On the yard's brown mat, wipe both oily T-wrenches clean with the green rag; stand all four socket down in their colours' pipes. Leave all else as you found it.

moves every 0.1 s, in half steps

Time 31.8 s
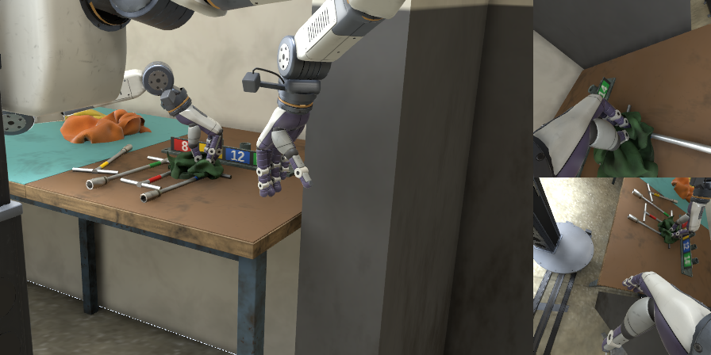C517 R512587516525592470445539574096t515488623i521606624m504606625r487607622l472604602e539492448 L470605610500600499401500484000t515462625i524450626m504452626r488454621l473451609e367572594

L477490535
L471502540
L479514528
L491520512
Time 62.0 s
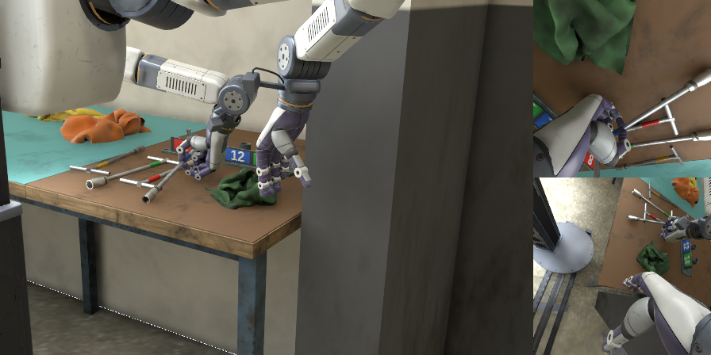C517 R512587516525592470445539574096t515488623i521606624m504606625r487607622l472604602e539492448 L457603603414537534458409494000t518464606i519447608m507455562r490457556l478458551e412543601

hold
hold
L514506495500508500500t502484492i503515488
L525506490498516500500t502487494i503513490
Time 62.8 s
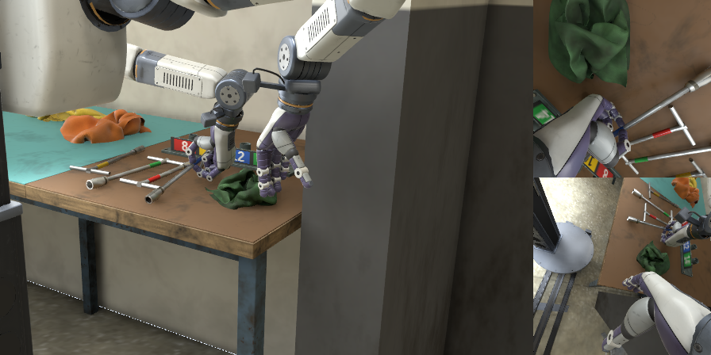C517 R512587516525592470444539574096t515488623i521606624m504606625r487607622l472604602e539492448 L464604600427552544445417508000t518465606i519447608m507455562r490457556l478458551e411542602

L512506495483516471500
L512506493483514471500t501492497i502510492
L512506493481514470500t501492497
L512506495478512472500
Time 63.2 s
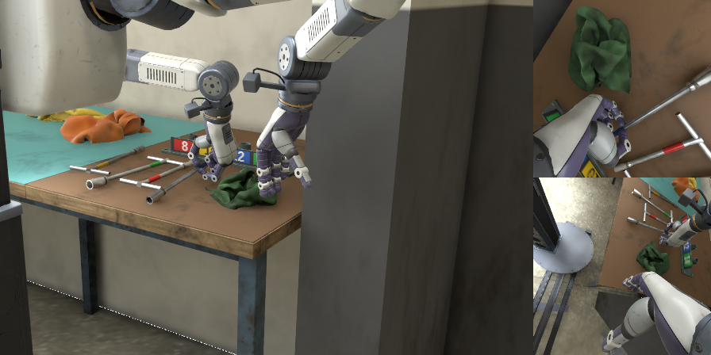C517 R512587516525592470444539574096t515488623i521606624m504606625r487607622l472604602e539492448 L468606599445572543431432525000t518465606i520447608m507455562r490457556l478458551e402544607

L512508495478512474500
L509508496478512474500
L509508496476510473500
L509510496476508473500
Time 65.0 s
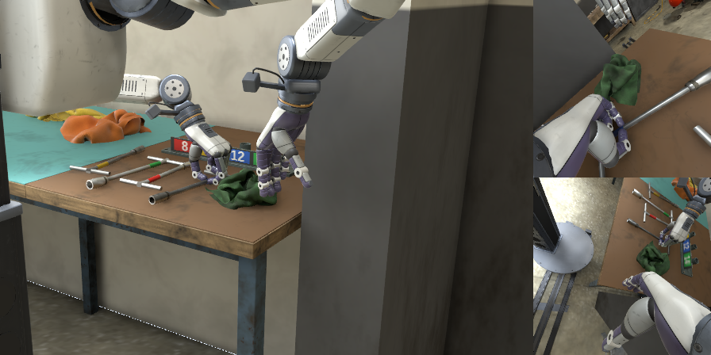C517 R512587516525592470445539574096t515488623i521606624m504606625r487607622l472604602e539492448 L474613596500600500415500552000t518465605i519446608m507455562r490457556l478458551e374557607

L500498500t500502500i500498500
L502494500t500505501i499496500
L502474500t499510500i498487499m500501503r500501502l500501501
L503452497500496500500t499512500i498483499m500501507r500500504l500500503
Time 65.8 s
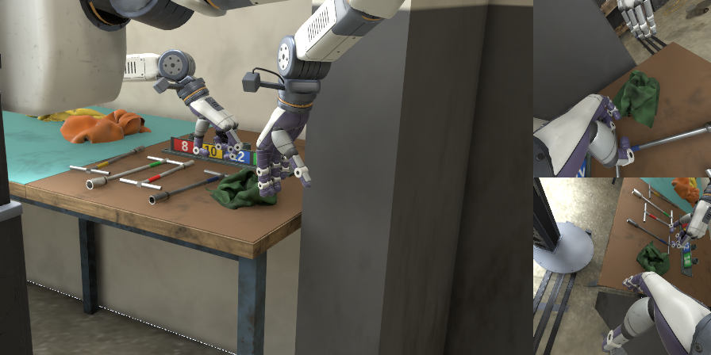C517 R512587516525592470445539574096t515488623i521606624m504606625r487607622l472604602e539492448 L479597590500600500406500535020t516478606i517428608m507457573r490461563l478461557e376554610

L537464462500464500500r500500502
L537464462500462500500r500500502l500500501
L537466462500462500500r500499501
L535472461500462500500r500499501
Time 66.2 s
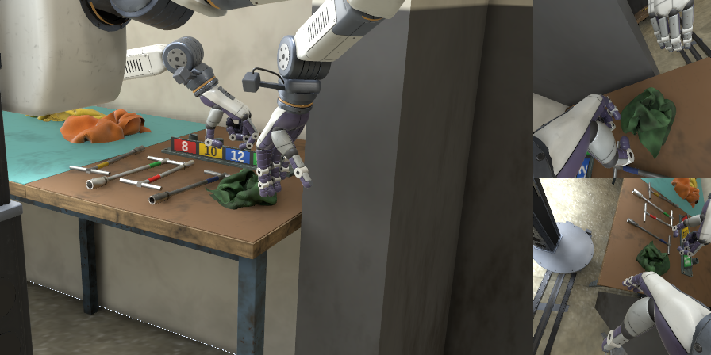C517 R512587516525592470445539573096t515488623i521606624m504606625r487607622l472604602e539492448 L487589582500600500400500507020t516478606i517428608m507457574r490460565l478461559e384555607

L535486461500462500500r500499501l501500501
L535502461500464500500
L534516463500466500500
L534526465500466500500
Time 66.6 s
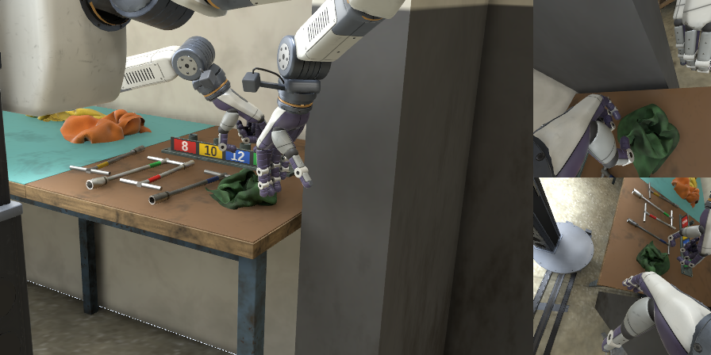C517 R512587516525592470445539573096t515488623i521606624m504606625r487607622l472604602e539492448 L494590574500600500402500480020t516478606i517428608m507456574r490460566l479461560e394559600

L525526473500474500500
L517518482500482498500
L507510489
hold
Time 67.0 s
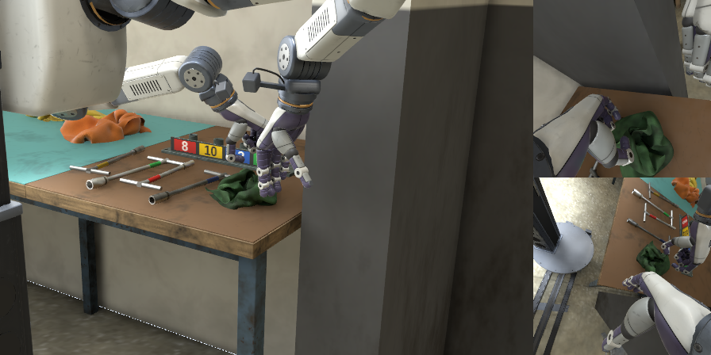C517 R512587516525592470445539574096t515488623i521606624m504606625r487607622l472604602e539492448 L498594570500600500405500469020t516478606i517428608m507456574r490460566l479461560e398563594

hold
Lt501501501i500499502m500500501
Lt501505509i500492510m499499512r500500503l500500501
Lt503517516i501479516m498489532r499499525l501503513
Lt500527515i503473513m498461546r497473550l499491537
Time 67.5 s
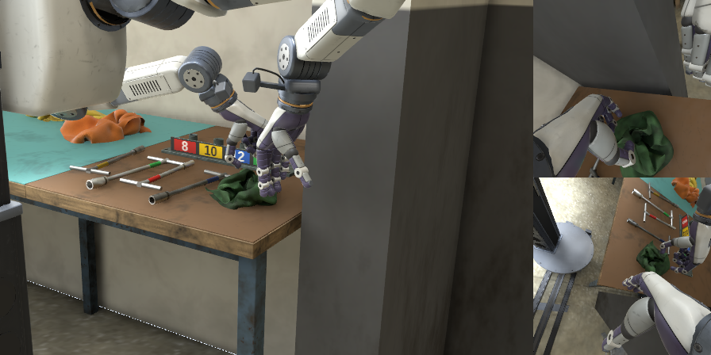C517 R512587516525592470445539574096t515488623i521606624m504606625r487607622l472604602e539492448 L497594570500600500405500469032t518484616i516418619m506455589r490461574l479462564e398563594

Lt499528508i504480506m498441537r497444550l495459546
Lt498517501i504491501m500458518r499444528l491438528
Lt498507499i502495499m500477501r500461505l494449505
Lt498503499m500489499r500482498l498473494
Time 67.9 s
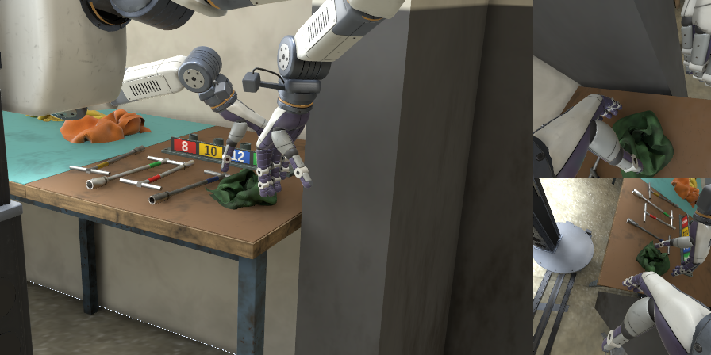C517 R512587516525592470445539574096t515488623i521606624m504606625r487607622l472604602e539492448 L497594570500600500405500470096t516511623i521396625m504400625r488399623l472403606e398563594

Lr500491498l500490496
Lt499501500r500496499l500495497
Lm500499500
hold
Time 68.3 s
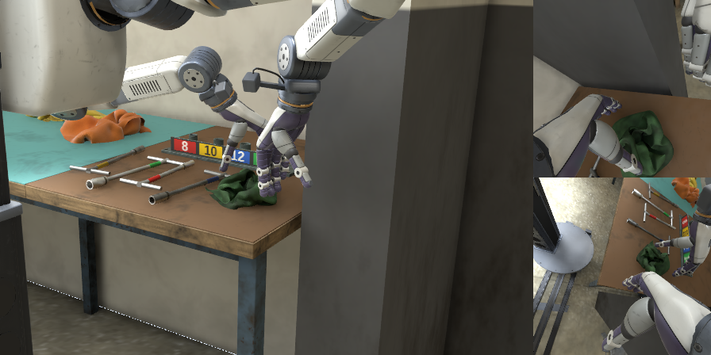C517 R512587516525592470445539574096t515488623i521606624m504606625r487607622l472604602e539492448 L497594570500600500405500469096t515512623i521394624m504394625r487393621l472399604e398563594

hold
hold
L500512500t500496501i500506501m500505500r500505500l500505503
L500524500t500488501i500517501m500512500r500512500l500510505
L500538500t500485501m500512500r500512500
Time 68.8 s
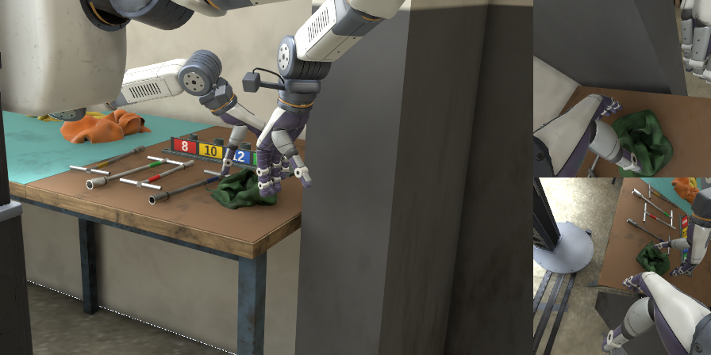C517 R512587516525592470445539574096t515488623i521606624m504606625r487607622l472604602e539492448 L497596570500600500405500469091t515507624i521403625m504399625r487399622l472404607e398564594

L500544500t500488500i500506500m500512500r500512500l500503501e493508494
L500544500t500495500i500502500m500505500r500505500l500502501
L500540500t500497500m500505500r500504500
L500530500t500495500i500505500m499500500r500506500l500506501
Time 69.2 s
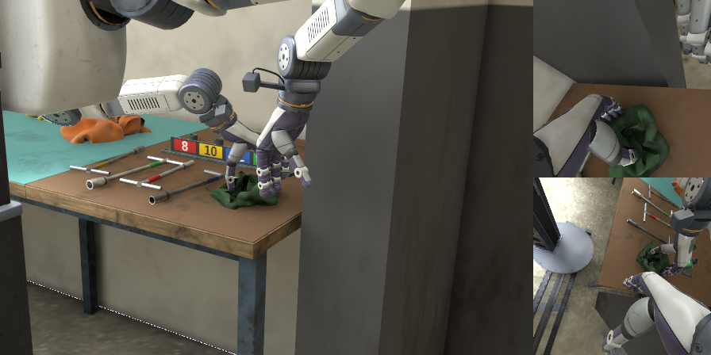C517 R512587516525592470445539574096t515488623i521606624m504606625r487607622l472604602e539492448 L497605570500600500405500469071t515496624i521411625m504410625r488410621l472409609e396566592

L498520500t500490500i500507500m500501500r500506500
L500510500m500501500r500505500l500504500
L500506500i500504500m500502500r500504500l500503500
Li500503500m500503500r500505500l500504500
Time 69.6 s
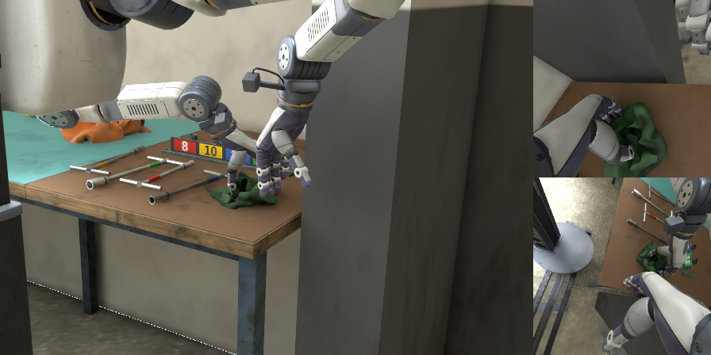C517 R512587516525592470445539574096t515488623i521606624m504606625r487607622l472604602e539492448 L497608570500600500405500469058t515487624i521417625m504411625r488416621l472415609e396567591

Lm500503500r500505500l500504500
Lt500499500
L500500500t501495500i500504500m500503500r500503500l500502500
L500500498t501487499i500508500m500505500
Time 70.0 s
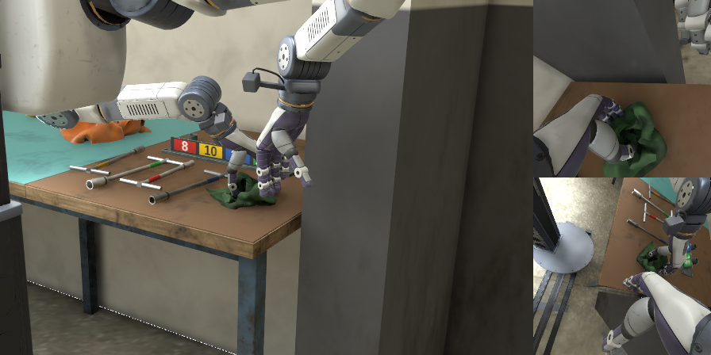C517 R512587516525592470445539574096t515488623i521606624m504606625r487607622l472604602e539492448 L497608570500600500405500470054t515486624i521420625m504415625r488421622l472419609e395567591

Lt502479497i500512499m500507499r500502500l500502500
Lt501478495i500513498m500509499r500504500l500504500
Lt501482496i500512498m500509499r500506500l500507500
Lt501488497i500509498m500509499r500508500l500508500
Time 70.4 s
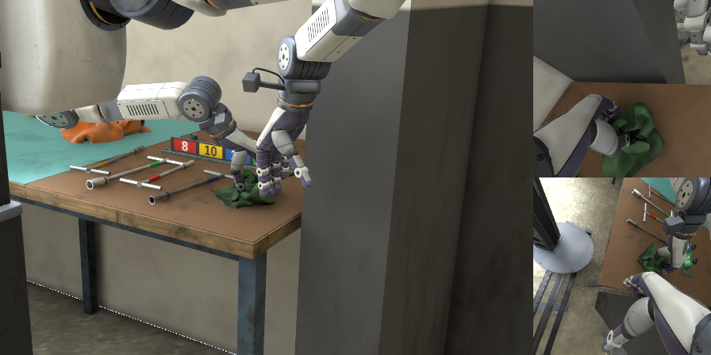C517 R512587516525592470445539574096t515488623i521606624m504606625r487607622l472604602e539492448 L497608570500600500405500469016t516462620i521435624m504426624r488427622l472426609e396567591

Lt501492498i500508499m500507499r500507500l500507500
Lt500493498i500507499m500506499r500506500l500506500
Lt500494498i500507499m500505500r500505500l500505500
L500500500t500493498i499508498m500505500r500505500l501504500
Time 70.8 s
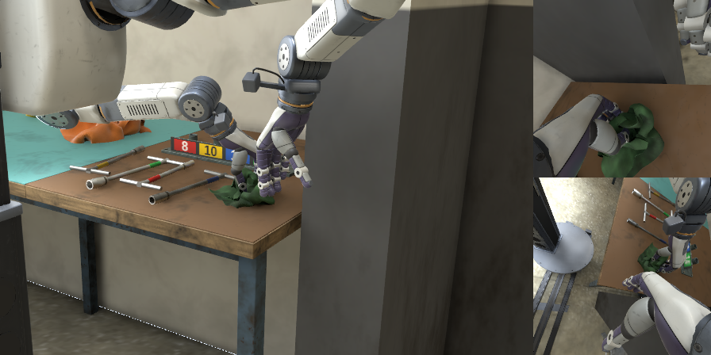C517 R512587516525592470445539574096t515488623i521606624m504606625r487607622l472604602e539492448 L497608570500600500405500469009t517459620i521439624m504432624r488434622l472433609e396567591

Lt500492498i499508498m500505500r500504500l501503500
Lt501491497i499509498r500504500l500503500
Lt501490497m501505499l500503500
Lt501489496i500510497r500503500
Lm500505499r500503500l500502500
Lt501488496i500511497m500505499r500503499l500502500
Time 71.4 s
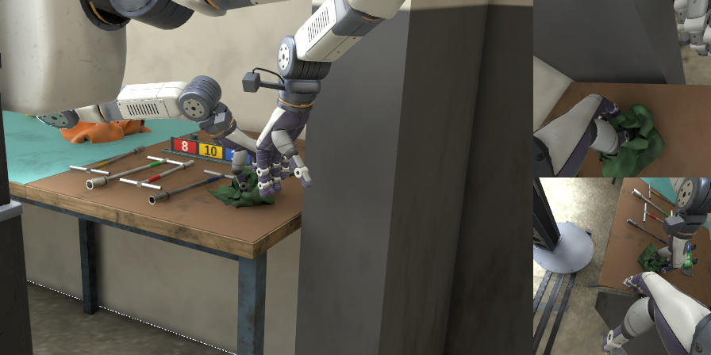C517 R512587516525592470445539574096t515488623i521606624m504606625r487607622l472604602e539492448 L497608570500600500405500470007t517459621i521439625m504436625r487439622l472438609e396567591

Lr500503499
hold
Lt500487495i499512496m500505499r500503500l500502500
Li499513496
hold
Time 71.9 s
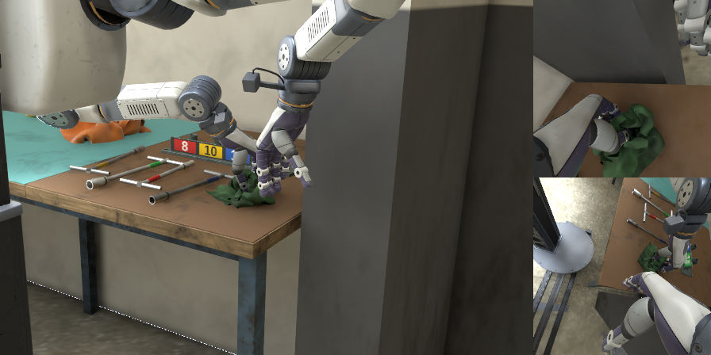C517 R512587516525592470445539574096t515488623i521606624m504606625r487607622l472604602e539492448 L497608570500600500405500470006t517459622i521439625m504437625r487440622l472440609e396567591

Lt501486494m501505498r500503499
Ll500501500
L498494501i500513495
L495472505
L493446511500502500500
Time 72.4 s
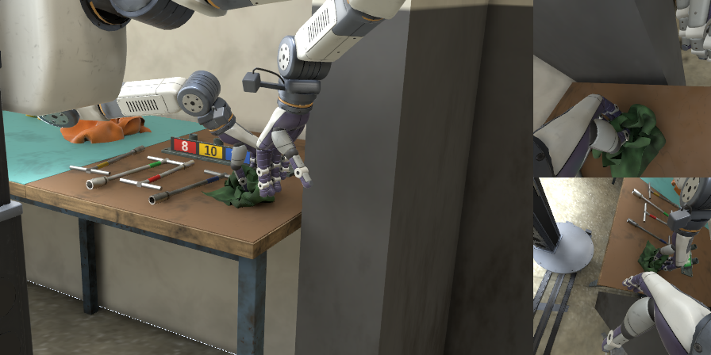C517 R512587516525592470445539574096t515488623i521606624m504606625r487607622l472604602e539492448 L497604571500600500405500470005t517459622i521440625m505438624r487442622l472442609e395566592

L490418514500504500500t500485494
L485404519500506502500e503462538
L477400525500506500500e499456543
L468410535500506500500r500501500
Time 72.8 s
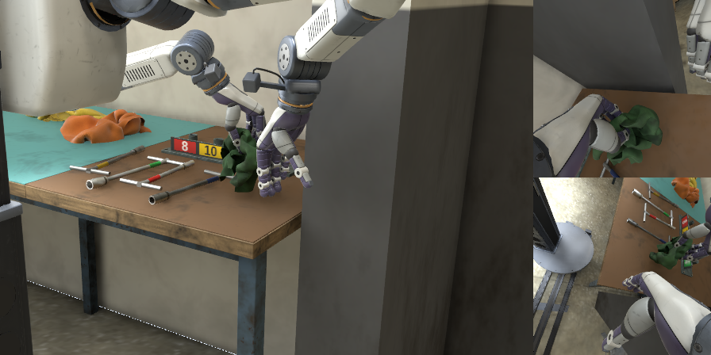C517 R512587516525592470445539574096t515488623i521606624m504606625r487607622l472604602e539492448 L494586575500600500404500473004t517459622i521440625m505439624r487443622l472442609e395559600

L454430552500506502500m500504499
L442452566500506502500
L433476576500506500500
L428492579500506500500r501501500
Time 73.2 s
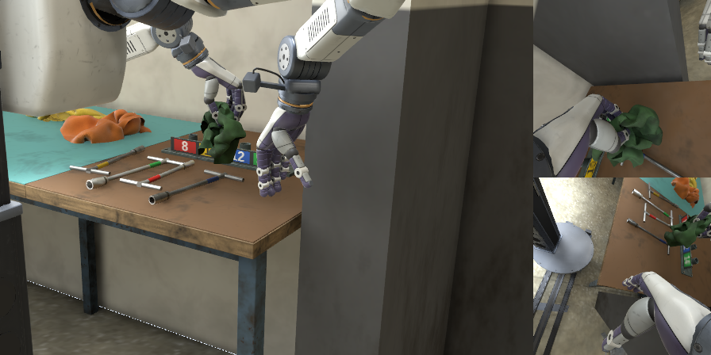C517 R512587516525592470444539574096t515488623i521606624m504606625r487607622l472604602e539492448 L480575590500600500403500478004t517459622i521440625m505439625r487443622l472442609e383554608

L426498580500506502500m500504498
L428500579500506500500
L430500579500506500500
L431500577500506502500i499514496
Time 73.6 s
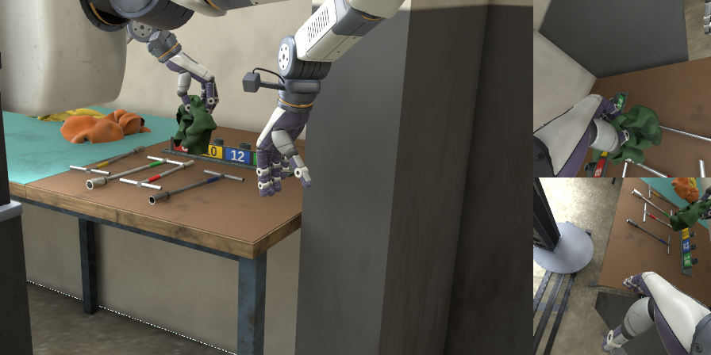C517 R512587516525592470445539574096t515488623i521606624m504606625r487607622l472604602e539492448 L464575607500600500402500482004t517459622i521440625m504439624r488443622l472442609e363551612

L430500579500506502500
L428502579500506500500l500501500e420470504
L428500579500506500500t500484494i500514495m500504499r500502500
L428498581500506500500
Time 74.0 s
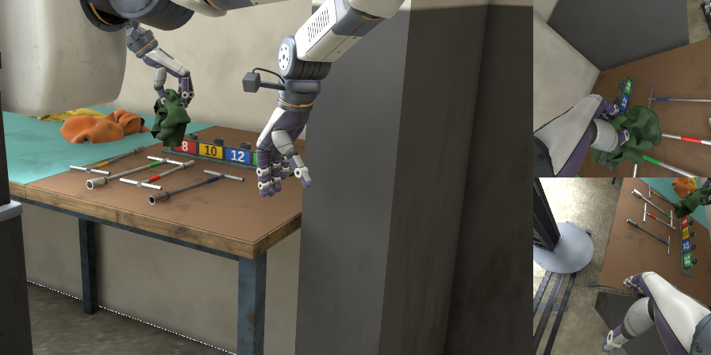C517 R512587516525592470445539574096t515488623i521606624m504606625r487607622l472604602e539492448 L448575624500600500401500487004t517459622i521440626m504439625r488444622l472443609e347545613

L428500579500506500500m500505499
L428502579500506502500t500483493i499515495m500505498r500502499l500501500
L428504579500506502500
L431516575500506500500m500505498
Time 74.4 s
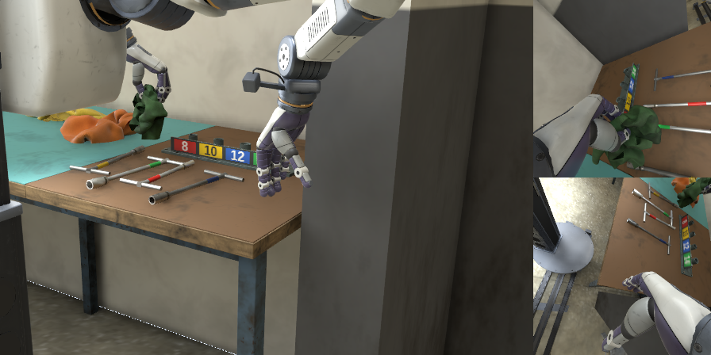C517 R512587516525592470445539574096t515488623i521606624m504606625r487607622l472604602e539492448 L433576641499600500400499491004t517459623i520440626m504440625r488445622l472444609e335540612

L439540569500506500500
L448564557500506500500l500501500
L462586542500506500500
L475594527
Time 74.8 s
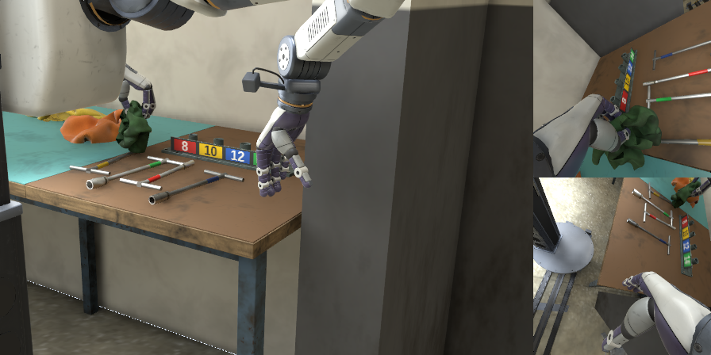C517 R512587516525592470445539574096t515488623i521606624m504606625r487607622l472604602e539492448 L423591652500600500400500496004t517459623i520440626m504440625r488445622l472445609e331542609

L483588518502504500500m500505498
L489570512i500516494
L495552505
L500530502
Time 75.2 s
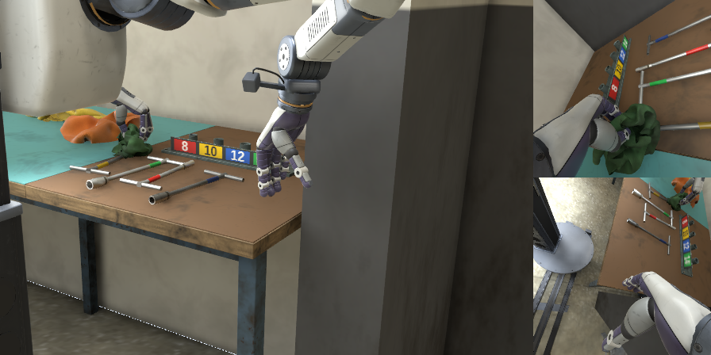C517 R512587516525592470445539574096t515488623i521606624m504606625r487607622l472604602e539492448 L421604654500600500400500497004t518459623i520440626m504440625r488445622l472445609e333547607

L500514500
Lr500501500
hold
hold
L500506500498502501500
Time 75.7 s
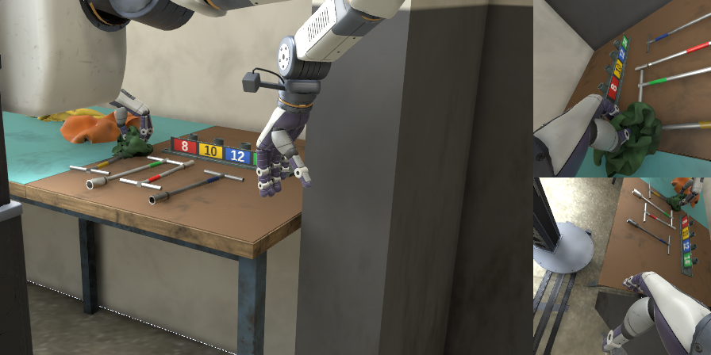C517 R512587516525592470445539574096t515488623i521606624m504606625r487607622l472604602e539492448 L421605654500600501400500497004t518459623i521440626m504441625r488446622l472445609e333548606

L501508502
L504508507498502501500
L508506518
L505506514
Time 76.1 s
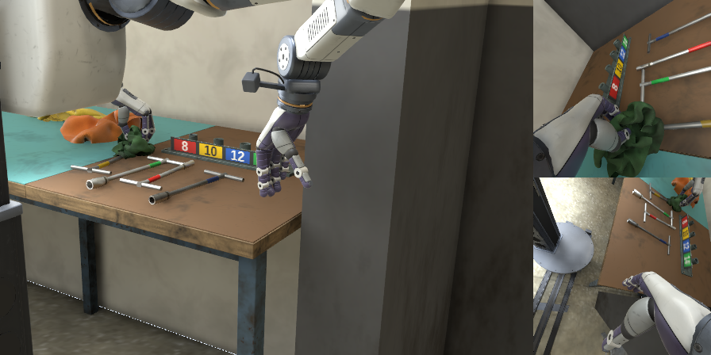C517 R512587516525592470445539574096t515488623i521606624m504606625r487607622l472604602e539492448 L422605656500600500400500499003t518459623i521440626m504441624r488446622l472445609e336548607

L491506479
L486506467
L499504504
L510504527
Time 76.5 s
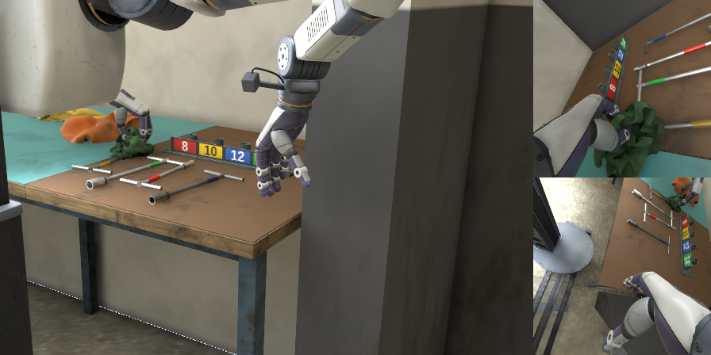C517 R512587515525592470445539574096t515488623i521606624m504606625r487607622l472604602e539492448 L421605655500600500400500498004t518459623i521440626m504441624r488446622l472445609e334548606

L499506496
L488506474
L499504506
L510502525
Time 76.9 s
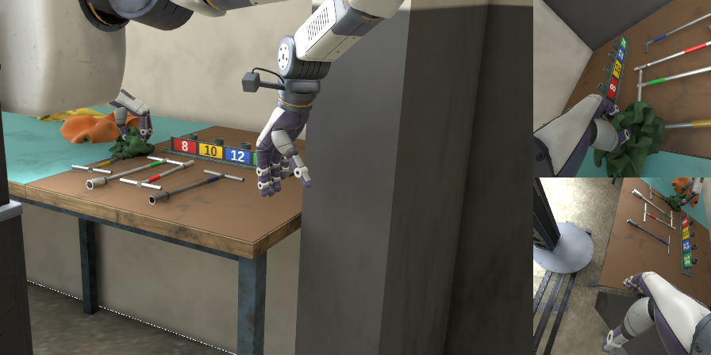C517 R512587515525592470445539574096t515488623i521606624m504606625r487607622l472604602e539492448 L421605655500600500400500498004t518459623i521440626m504441624r488446622l472445609e334549606

L500506494
L488506474
L499504506
L509504523
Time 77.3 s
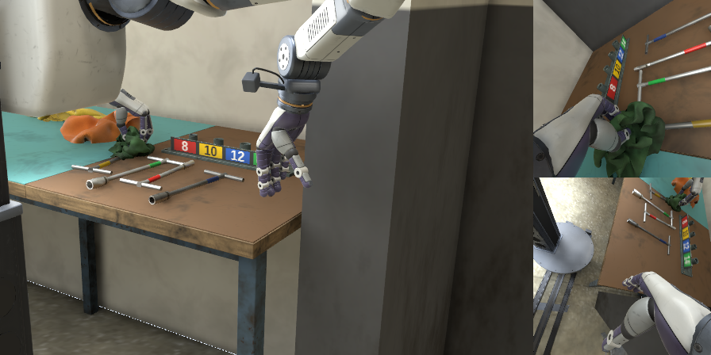C517 R512587516525592470445539574096t515488623i521606624m504606625r487607622l472604602e539492448 L421605654500600500400500499004t518459623i521440626m504441624r488446622l472445609e334549606

L494506484
L471508435
L457508411
L463506425
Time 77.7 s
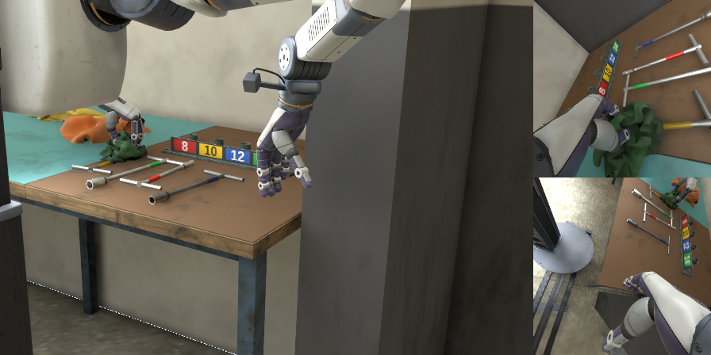C517 R512587516525592470445539574096t515488623i521606624m504606625r487607622l472604602e539492448 L416606642499600500400499499003t518459623i521440626m504441624r488446622l472445609e326548602

L490500481
L509502513
L501504494
L489504477
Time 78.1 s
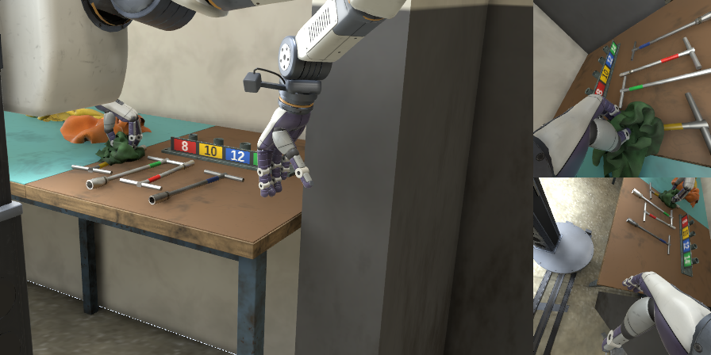C517 R513587516525592470444539573096t515488623i521606624m504606625r487607622l472604602e539492448 L415606641499600499400499498003t518459623i521440626m504441624r488446622l472445609e323547601

L498502501
L507502520
L499504498
L491506479
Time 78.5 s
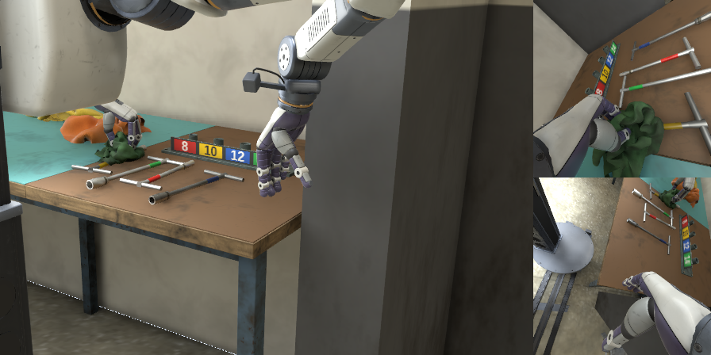C517 R513587516525592470444539573096t515488623i521606624m504606625r487607622l472604602e539492448 L415606641500600499400500498003t518459623i521440626m504441624r488446622l472445609e323547601

L500504502
L506504518
L497504495
L483506461
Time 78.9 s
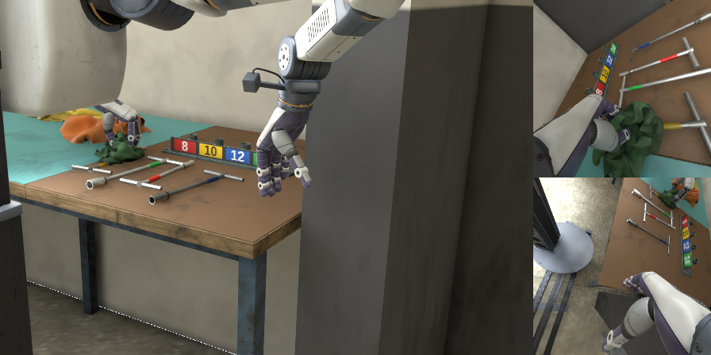C517 R512587516525592470445539574096t515488623i521606624m504606625r487607622l472604602e539492448 L415606641500600499400500499003t518459623i521440626m504441624r488446622l472445609e323547601

L471506437
L465504425
L465504425
L467504428
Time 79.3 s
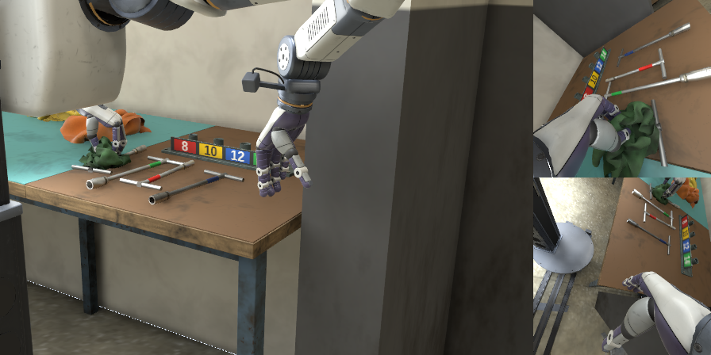C517 R512587516525592470445539574096t515488623i521606624m504606625r487607622l472604602e539492448 L408606625500600500400500498003t518459623i521440626m504441624r488446622l472445609e313543596

L467504428
L477504451
L505504512
L530504568
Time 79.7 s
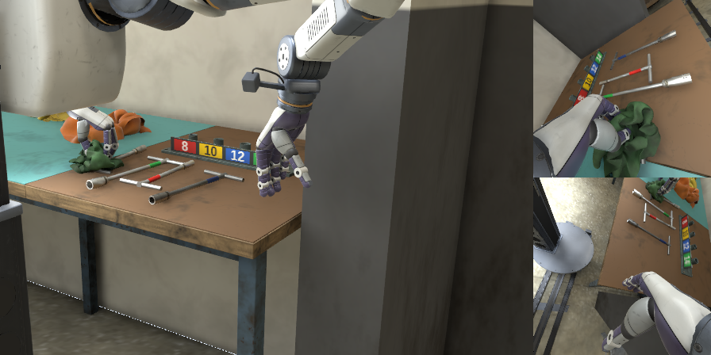C517 R512587515525592470445539574096t515488623i521606624m504606625r487607622l472604602e539492448 L407606622500600500400500498003t518459623i521440626m504441624r488446622l472445609e308539593

L540504593
L540504593
L539504590
L527504565
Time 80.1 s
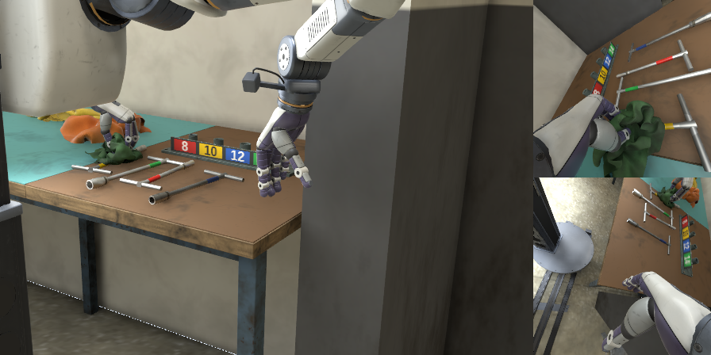C517 R512587516525592470445539574096t515488623i521606624m504606625r487607622l472604602e539492448 L415606641500600499400500499003t518459623i521440626m504441624r488446622l472445609e321547600

L501506504
L477506451
L465506427
L463506425
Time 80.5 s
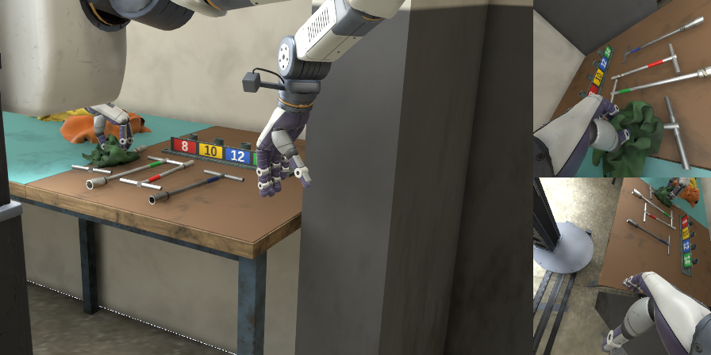C517 R512587516525592470445539574096t515488623i521606624m504606625r487607622l472604602e539492448 L411606632500600500400500498003t518459623i521440626m504441624r488446622l472445609e317546598

L465504425
L469504428
L472504433
L480504456
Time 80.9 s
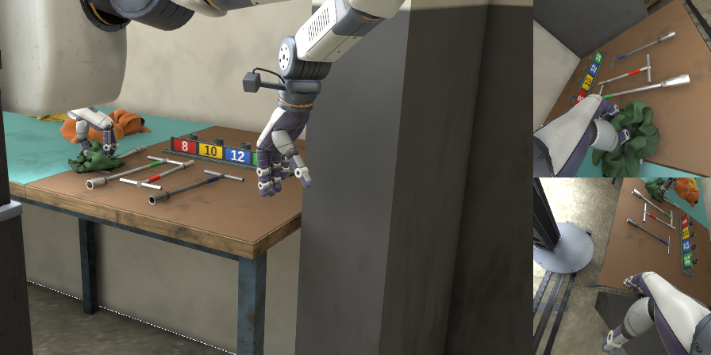C517 R512587516525592470445539574096t515488623i521606624m504606625r487607622l472604602e539492448 L405606617500600500400500498003t518459623i521440626m504441624r488446622l472445609e307539592

L502504509
L513504530
L497506495
L487506472
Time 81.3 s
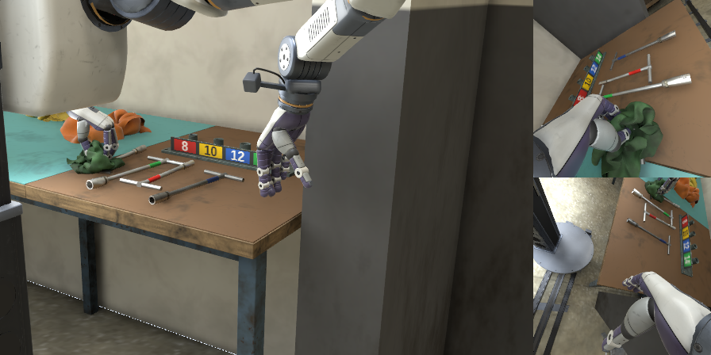C517 R512587516525592470444539573096t515488623i521606624m504606625r487607622l472604602e539492448 L405606618500600499400500498003t518459623i521440626m504441624r488446622l472445609e308539592

L501504504
L510504525
L496504493
L483504463
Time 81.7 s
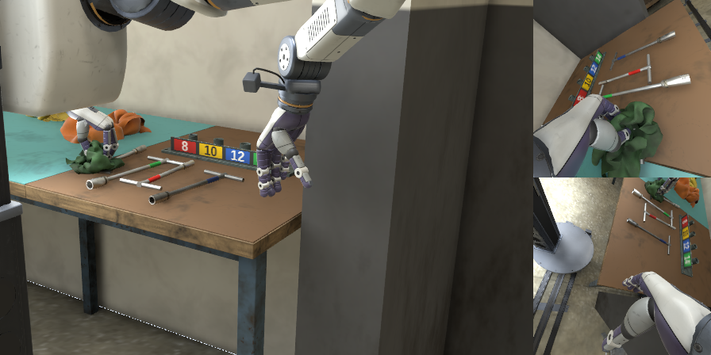C517 R512587516525592470444539573096t515488623i521606624m504606625r487607622l472604602e539492448 L405606618500600499400500498003t518459623i521440626m504441624r488446622l472445609e308539592

L484504467
L492504483
hold
hold
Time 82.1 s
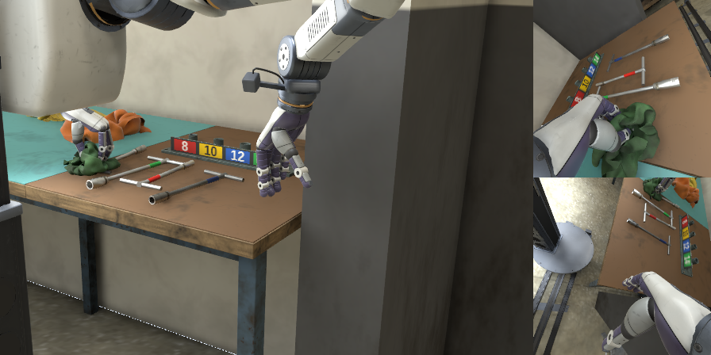C517 R512587516525592470445539574096t515488623i521606624m504606625r487607622l472604602e539492448 L404606615500600500400500498004t518459623i521440626m504441624r488446622l472445609e305537591

hold
hold
L490496499500488500500
L480486499500474500500
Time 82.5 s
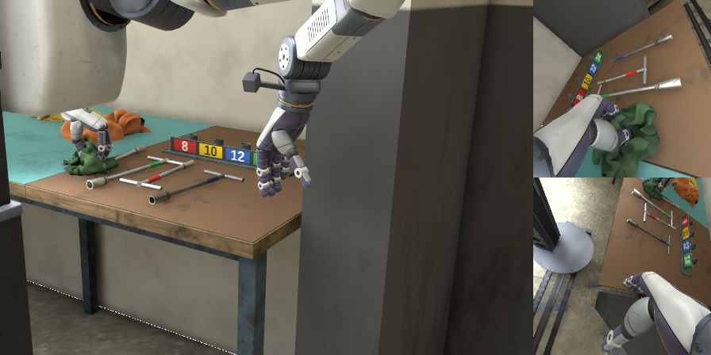C517 R512587516525592470445539574096t515488623i521606624m504606625r487607622l472604602e539492448 L403606615500600499400500492004t518459623i521440626m504441624r488446622l472445609e305536591

L473490499500466500500
L475500500500464500500
L477506500500462500500r500501500
L479506501500464500500
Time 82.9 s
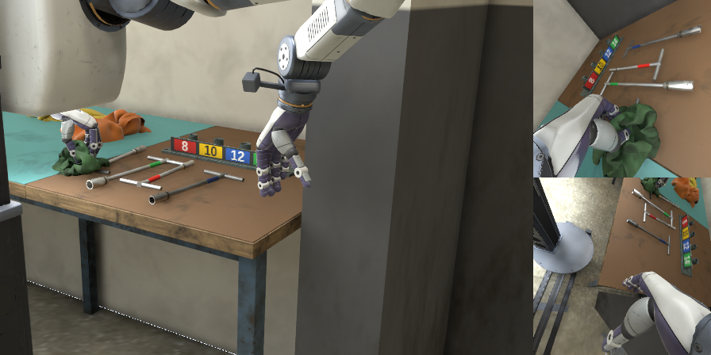C517 R512587516525592470445539574096t515488623i521606624m504606625r487607622l472604602e539492448 L397605615500600499406500466004t517459623i521440626m504441625r487446622l472445609e300531588

L479504501500464500500
L479502501500464500500
L485510500500474500500
L492520500500488502500t501482493
